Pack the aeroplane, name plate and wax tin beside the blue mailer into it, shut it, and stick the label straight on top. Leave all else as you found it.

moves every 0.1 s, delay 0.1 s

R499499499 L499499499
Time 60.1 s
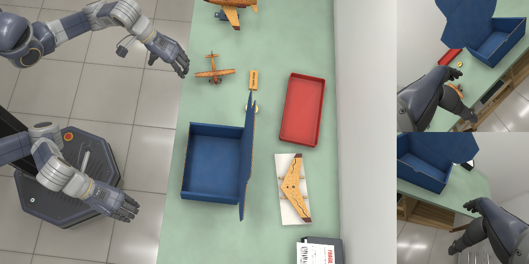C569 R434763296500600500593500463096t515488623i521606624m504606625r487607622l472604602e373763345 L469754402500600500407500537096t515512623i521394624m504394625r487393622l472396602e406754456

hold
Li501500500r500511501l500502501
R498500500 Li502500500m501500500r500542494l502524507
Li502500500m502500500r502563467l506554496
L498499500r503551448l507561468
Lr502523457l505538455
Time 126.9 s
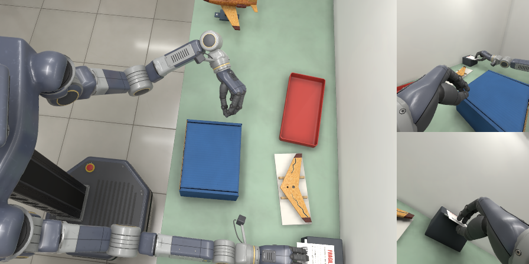C569 R571787257581559493558419495008t515535625i524558626m506558625r490540566l478539560e437777268 L518767368485571431419531549000t515459624i524450625m507450625r490459561l478460555e440776404

R497496499t500505500i500494500m500495500
R495492500i500499499m500499499
R493489500t500504498i499496498m500498498
R489485500t500508496i498494497m500496497r500500498l501501498
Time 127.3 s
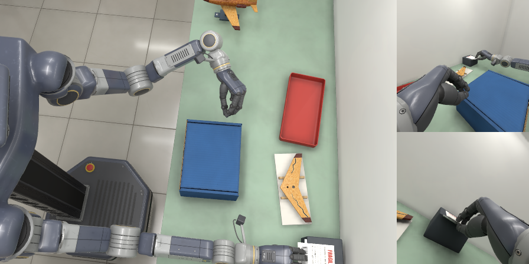C569 R571785257581559493558419494000t516539625i525554627m506554626r490540566l478539560e437778268 L519767368485571431419531549000t515459624i524450625m507450625r490459561l478460555e440776404

R487481500t501510496i498493497m499495498r500500497 L497498500500500500500
R487480500r500500497l501500497
R487478501i499495498r500500497l500500497
R487476500m500496498r500500497
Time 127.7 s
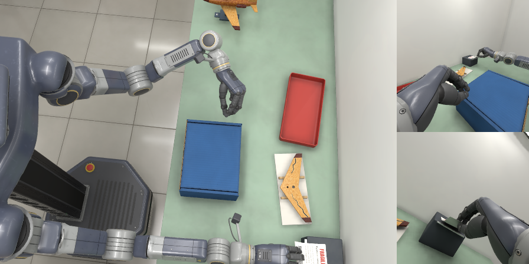C569 R566777257581559493558419494000t515541624i524552625m506553625r490540563l479540557e433781264 L518767369485571431419531549000t515459624i524450625m507450625r490459561l478460555e440776404

R487471501r500500497l500500498
R486469501r500500497l501501498
R487465501e501497488
R489462501r500501497l500501498
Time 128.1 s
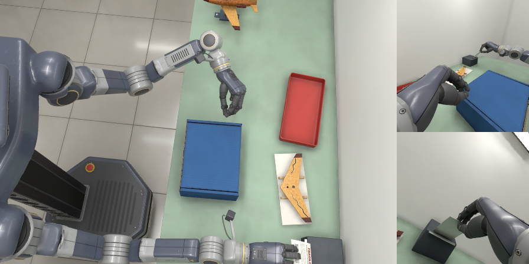C569 R560766258581559493558419494000t515541624i524552625m506553625r490540560l479540554e430783260 L518767369485571431419531549000t515459624i524450625m507450625r490459561l478460555e440776404

R492469500 L499499499
R495485500
R498495499r499501499l500501498
hold
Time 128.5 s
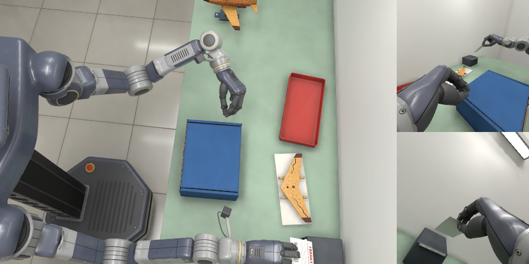C569 R557754258581559493559419494000t515541624i524552625m506553625r491541557l479541552e432781257 L518767368485571431419531549000t515459624i524450625m507450625r490459561l478460555e440776404

hold
Rr500502499
hold
R491499510
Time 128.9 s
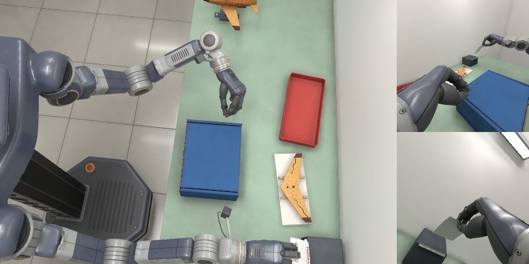C569 R557753258581559493558419495000t515541624i524552625m506553625r490542556l478542551e432781257 L518767368485571431419531549000t515459624i524450625m507450625r490459561l478460555e440776404

R478499528500500499500
R469499539
R466499542500501499500
R466499543500501499500
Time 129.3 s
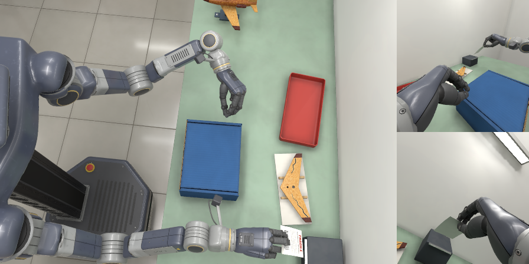C569 R549753269581558493558419495000t515541624i524552625m506553625r490543556l478542551e427786263 L518767368485571431419531549000t515459624i524450625m507450625r490459561l478460555e440776404

R467500543500501499500
R467499542500501499500
R467499542500501499500
R467499542
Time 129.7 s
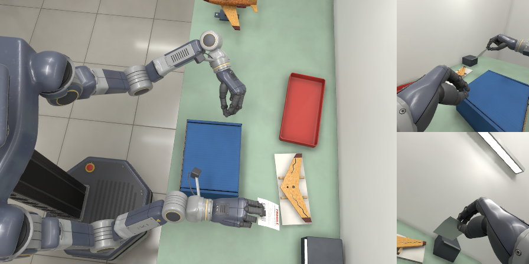C569 R535753288582557491556418494000t515541624i524552625m506553625r490543556l478542551e417792273 L518767369485571431419531549000t515459624i524450625m507450625r490459561l478460555e440776404

R467499542499501499500
R467499542
R467499542500500499500i499496499m500495498
R467499542500500499500
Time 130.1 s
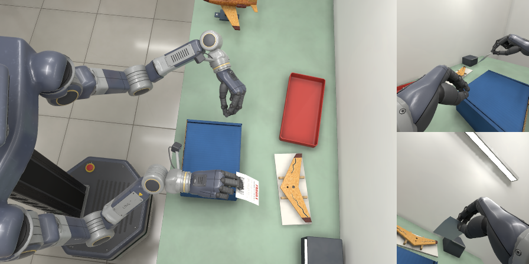C569 R520753307583555490555417494000t515541624i524552625m506553625r490543556l478542551e411794279 L518767369485571431419531549000t515459624i524450625m507450625r490459561l478460555e440776404

R467500542500501499500
R469502540500501499500
R472504536
R477509529500500499500
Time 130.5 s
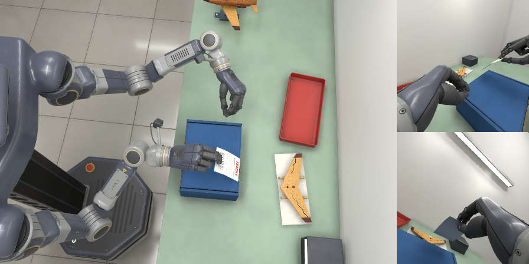C569 R506753326584554489553416493000t515541624i524552625m507552625r490543556l478542551e408794284 L518767369485571431419531549000t515459624i524450625m507450625r490459561l478460555e440776403

R483516520
R489521511
R493523504
R495522501
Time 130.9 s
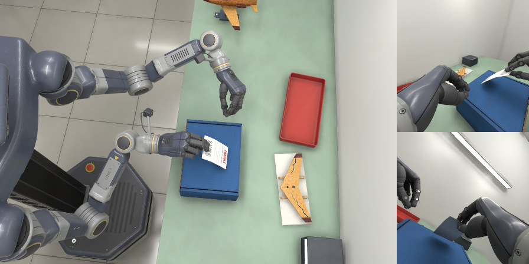C569 R498760336584553489552415493000t515541624i524552625m507552625r490543556l478542551e405795285 L518767369485571431419531549000t515459624i524450625m507450625r490459561l478460555e440776403

R494520500
R494517500
R494515500
R494514500
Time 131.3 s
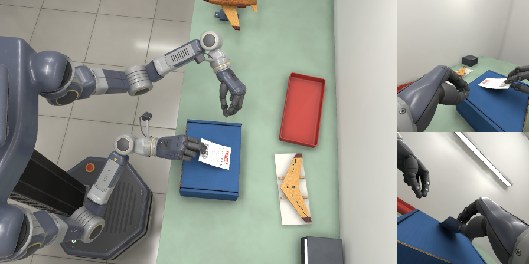C569 R496769336584553489552415493000t515541624i524552625m507552625r490543556l478542551e401797282 L518767369485571431419531549000t515459624i524450625m507450625r490459561l478460555e440776403

R494512500
R495510499
R496509499
R498506499
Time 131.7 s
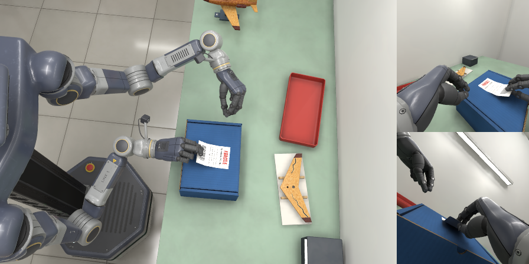C569 R494775337584553489552415493000t515541624i524552625m507552625r490543556l478542551e399798280 L518767369485571431419531549000t515459624i524450625m507450625r490459561l478460555e440776403

R498502499
hold
R499499499
hold
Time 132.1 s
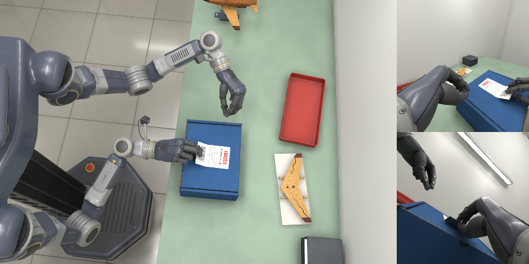C569 R494776336584553489552415493000t515541624i524552625m507552625r490543556l478542551e398798279 L518767369485571431419531549000t515459624i524450625m507450625r490459561l478460555e440776403

hold
hold
R499499498
hold
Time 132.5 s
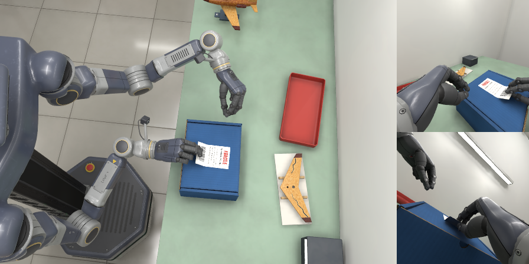C569 R494776336584553489552415493000t515541624i524552625m507552625r490543556l478542551e398798279 L518767369485571431419531549000t515459624i524450625m507450625r490459561l478460555e440776403

hold
hold
R498499498500498500500t501509497m499495497 L496502476
R498499497500497500500 L492504453
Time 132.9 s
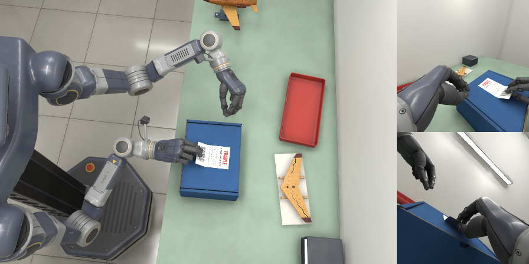C569 R494776336584553489552415493000t516541624i524552625m507552625r490543556l478542551e398798279 L518767369485571431419531549000t515459624i524450625m507450625r490459561l478460555e440776403

R498499496 L491506445
R499499497500499500500 L491507448
L492510455
L494512463e492510489
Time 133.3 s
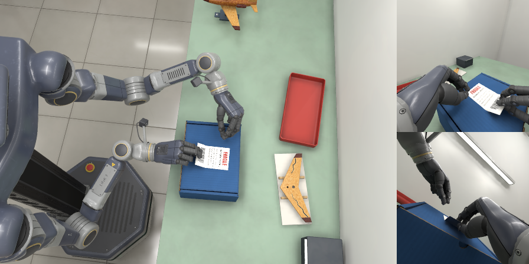C569 R493776335584553492553415495000t515541624i524552625m506552624r490543556l478542551e397799277 L515770347485571431419531550000t515459624i524450625m507450625r490459561l478460555e437783395

L496514474
Rt501506498i499497499m500497498 L497514484
R499499500t500502499i500499499m500499499 L498512492
R499499500500500501500t500499500i500501500m500501500 L498510497
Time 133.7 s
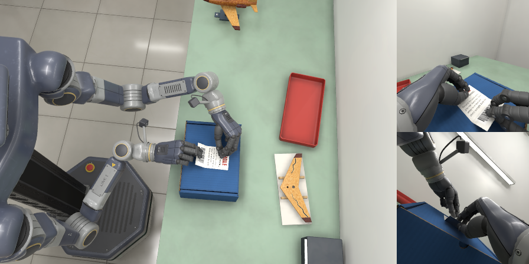C569 R494776335584553492553415495000t515541624i524552625m506552624r490543556l478542551e397799277 L514776335485571431419531550000t515459624i524450625m507450625r490459561l478460555e434786391

R501497500501500507500t500498500i500502500m500502500 L499508499
R504495499502500514500t500498500i500504501m500504501
R505495499502499518500t500497499i500505500m500505500
R505496499502499519500t500489500i500511500m500510501r500498504l500498504
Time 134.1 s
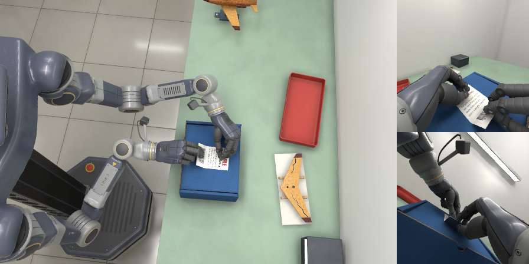C569 R494776335578562492562422494001t515538624i524554625m506554624r490543556l478542551e399798280 L514777335486571431419532549000t515459624i524450625m507450624r490459561l478460555e433787390

R504496499502500517500t500488500m500509501r500499504l500499503
R501496500501500515500t501489500r500498507l501498506
R496497500501499511500t501493500r500500504l500499503
R489496500501499507500t500495500m500501500r500500503
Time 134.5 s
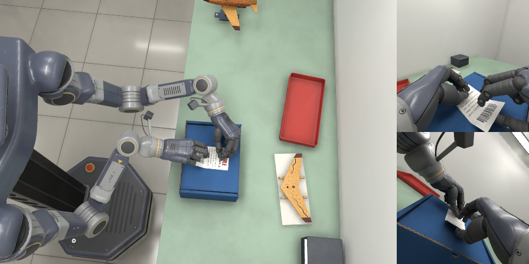C569 R496775335559581494580441493022t515527624i524564625m506564625r490541560l478540554e406794287 L514777334486570431419532549000t515459624i524450625m507450624r490459561l478460555e434787390

R481494499501500504500r500500502l500500502 L499506499501499501500
R476494497t499497500r500500502 L499506500
R477496489t499501500r500500502
R484497478t499505500l501500502
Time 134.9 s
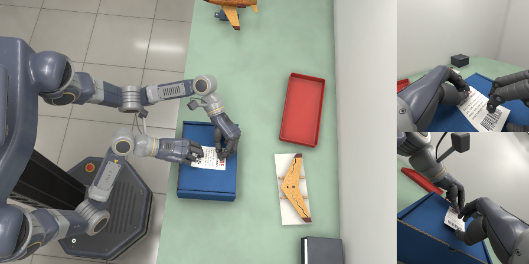C569 R489774335553585496584447493027t515523624i524565625m506565625r490541564l478539558e406794287 L513777334486570430418532548000t515459624i524450625m507450624r490459561l478460555e433787390

R491496467t500505500r500499501
R496495462r500499501
R499496467
R500497477
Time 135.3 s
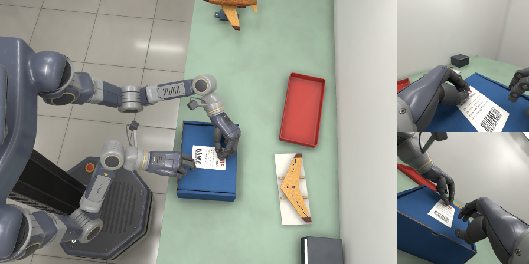C569 R484772322553585496584447492022t515528624i524565625m506565625r490540566l479539560e400797281 L514777334486570430418532548000t515459624i524450625m507451624r490459561l478460555e433787390

R501498488
hold
Lt500497499m499501501
hold
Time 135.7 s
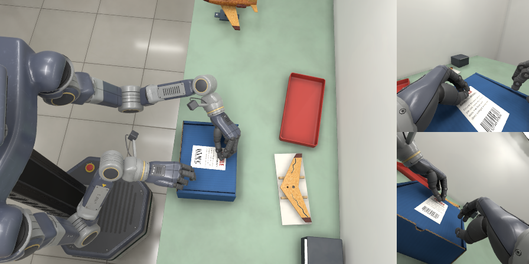C569 R484772316553585495584447493022t515528624i524565625m506565625r490540566l479539560e398798279 L514777334486570430418532548000t515459624i524450625m507451624r490459561l478460555e433787390

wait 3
R501501500
hold
R500500500 Lm500501500
hold
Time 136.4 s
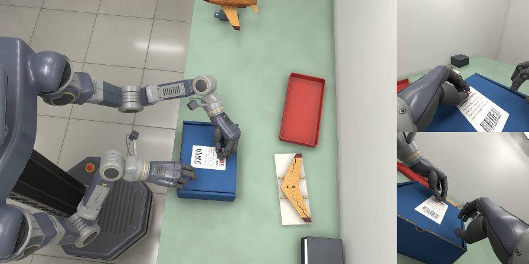C569 R485772316553585495584447492022t515528624i524565625m506565625r490540566l479539560e399798279 L514777334486570430419532548000t515459624i524450625m506451624r490459561l478460555e433787390

hold
R509505495500499500500
R517510490
R516511491
R510510494
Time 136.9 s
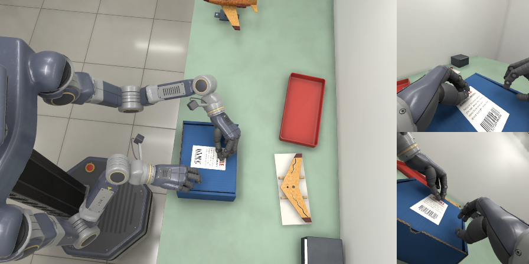C569 R489775314553585496584447493022t515528624i524565625m506565625r490540566l479539560e398798278 L514777334486570430418532548000t515459624i524450625m506451624r490459561l478460555e433787390

R505510497 L496505500
R502509498500499500500 L490503501
R500507499 L478503500
Rt499496502 L468503500
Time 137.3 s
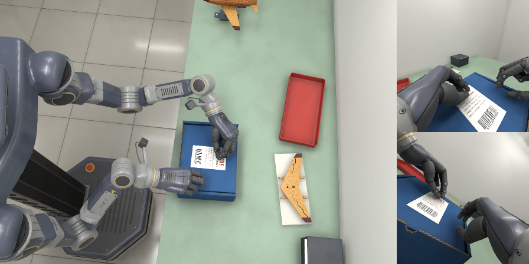C569 R491778313553585497584447494017t516533623i524565625m506565625r490540566l479539560e397799276 L511777335486571431418531548000t515459624i524450625m506449625r490459561l478460555e432788390

Rt499494502 L464503501t500497499
Rt499492502 L464503502
Rt499491502 L464503501
Rt499490502 L466502503500500501500
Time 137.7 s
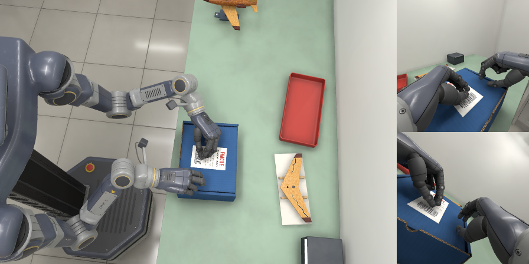C569 R491778313553585497584447494016t516534623i524565625m506565625r490540566l479539560e397799276 L496778335487571431418532548000t515458624i524450625m506449625r490459561l478460555e421794388

Rt499489503 L479502513
Rt498488503 L496501522
Rt498487503 L512501516
Rt498486502 L523500505
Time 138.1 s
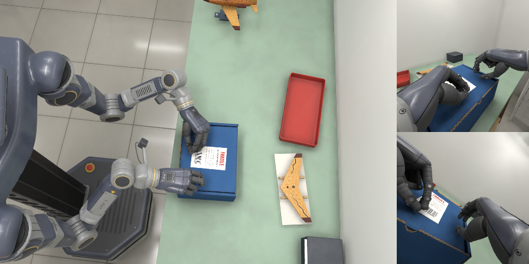C569 R491777313554584497584446494017t516533624i524565625m506565625r490540566l479539560e397799276 L490778341486570430418531548000t515459624i524450625m506450625r490459561l478460555e414797387

Rt498485502 L528500499
Rt498484502 L529500498
Rt498483502 L528501498
Rt498483502 L528501498e519489507
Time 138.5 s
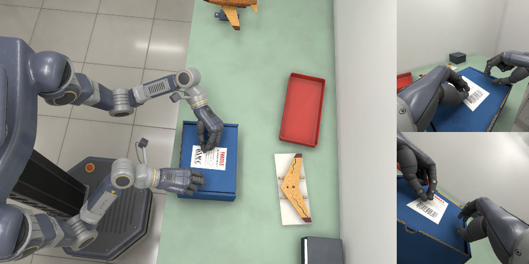C569 R492777313554584497584446494018t515532624i524565625m506565625r490540566l479539560e397799276 L502777341485570431418531548000t515459624i524450625m506451624r490459561l478460555e423793390

Rt498482502 L528501498e519488507
Rt498482502 L526501496
Rt498481502 L515502486
Rt498481502 L504502475
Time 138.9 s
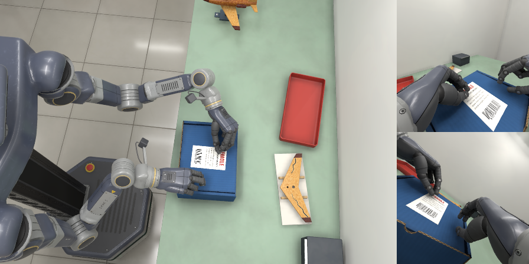C569 R492777313554584497584446494018t515531624i524565625m506565625r490540566l479539560e397799276 L513777339486570430418531548000t515459624i524450625m506452624r490459561l478460555e432787392

Rt498480502 L498502469
L495502470
Rt498479502 L486503482t501497499
L476503494
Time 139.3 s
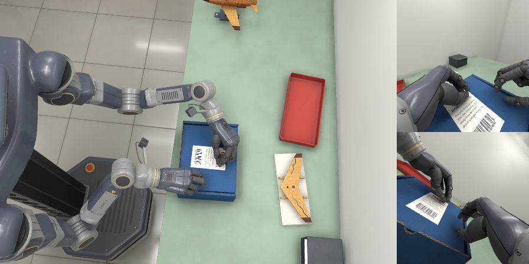C569 R492777313554584497584446494019t516531624i524565625m506565625r490540566l479539560e397799276 L512777328486571431418531548000t515459624i524450625m506451624r490459561l478460555e433788389

Rt497479502 L471503500t500497499
Rt497478502 L470503501t500497499
L471503501
Rt497477502 L471503502
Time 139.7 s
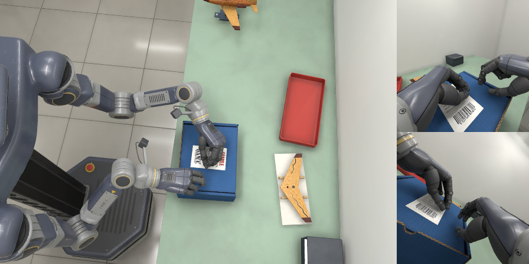C569 R492777313554584497584446494019t516530624i524565625m506565625r490540566l479539560e397799276 L500777328487571430418531548000t516458624i524450625m506449625r490459561l478460555e424793387

L471502502
Rt497477501 L473502502
Rt497476501 L483502501
hold
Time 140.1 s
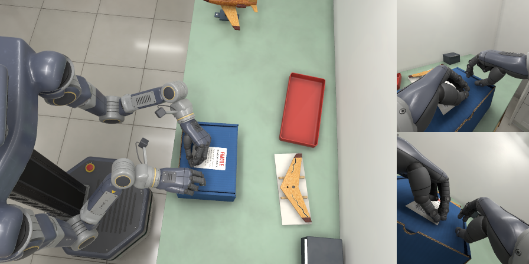C569 R492777313554584497584446494020t515530624i524565625m506565625r490540566l479539560e397799276 L489778329487571430418531548000t516458624i524450625m506450625r490459561l478460555e415797384

hold
Rt497477502
R498506499 L499500501
R496494496 L498492506501499500500
R492481493t497473500i500506500m500506500 L497483513502499500500m500502499
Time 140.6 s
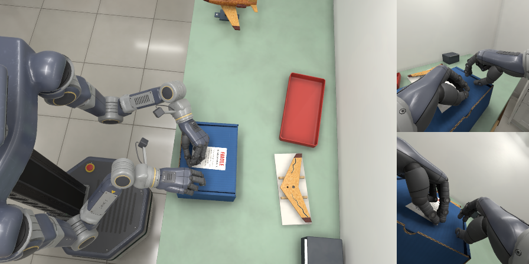C569 R492777313554584497584446494022t515528624i524565625m506565625r490540566l479539560e397799276 L488778329486571431418531548000t516458624i524450625m506450625r490459561l478460555e414797384

R488469488t498475498i500509500m500509500 L494479523503498500500t500502500i500497501m500496500r500500501l501500501
R485464485t501501499 L492480533503497500500t500511500i501489501m500487500r500500502l501501503
R486471486t502514500 L491482542504497500500t499516500i500483500m500484500r500499504l500501504
R490481490t502518500 L490484548505497500500t499514500i500483500m500485500l500501504e505493519
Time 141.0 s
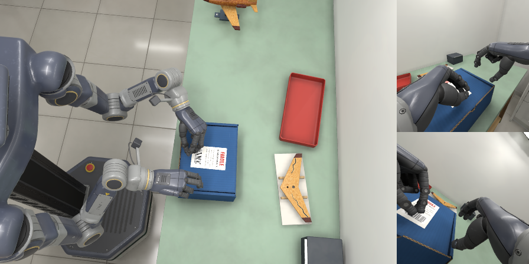C569 R487765308553585496585447494057t513501624i524573626m506573625r490540566l479539560e402797279 L486770339488573433416529546000t516461624i524446626m506446625r490459562l479460556e416796388

R495490494 L490484550505496500500i499491499r500500502l500500502e505492522
L491485546504496500500i499497500
L493491529503498500500r500501501
L497496511
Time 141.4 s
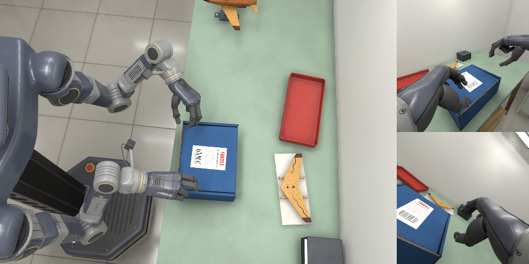C569 R485760305553585496585447494040t515518624i524574626m506574625r490540566l479539560e405796281 L482763361493578437414527543029t515475624i524431625m506431625r490459565l478461559e419793396

L499499501
hold
L499500499
hold
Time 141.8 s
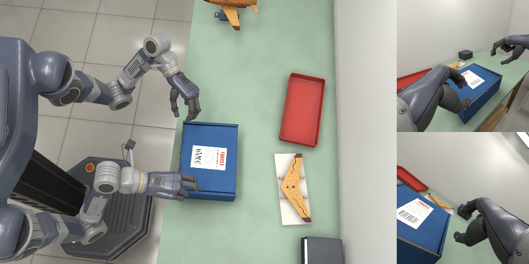C569 R485760305553585496585447494040t515519624i524574626m506574625r490540566l479539560e405796281 L482763364493578438413526543029t515475624i523431625m506431625r490459566l478461559e419792397

hold
hold
R498499499
hold
R498499499
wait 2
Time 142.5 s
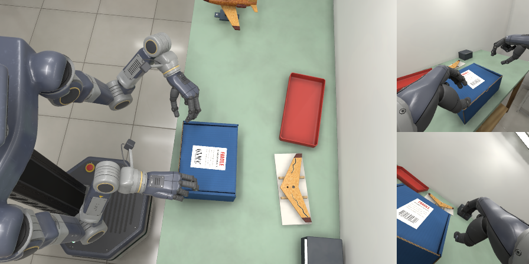C569 R485760305553585496585447494040t515519624i524574626m506574625r490540566l479539560e405796281 L482763364493578438413526543029t515475624i523431625m506431625r490459566l478461559e419792397

hold
hold
hold
hold
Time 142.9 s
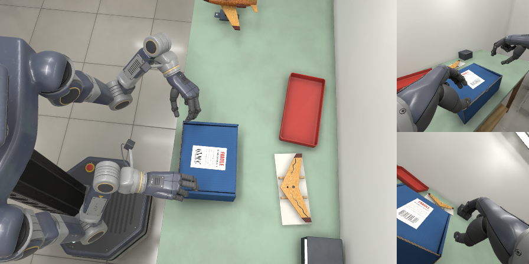C569 R485760305553585496585447494040t515519624i524574626m506574625r490540566l479539560e405796281 L482763364493578438413526543029t515475624i523431625m506431625r490459566l478461559e419792397

hold
hold
hold
hold
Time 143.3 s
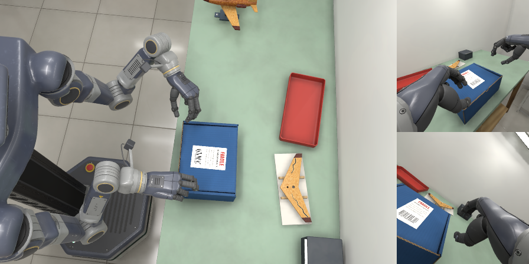C569 R485760305553585496585447494040t515519624i524574626m506574625r490540566l479539560e405796281 L482763364493578438413526543029t515475624i523431625m506431625r490459566l478461559e419792397

done
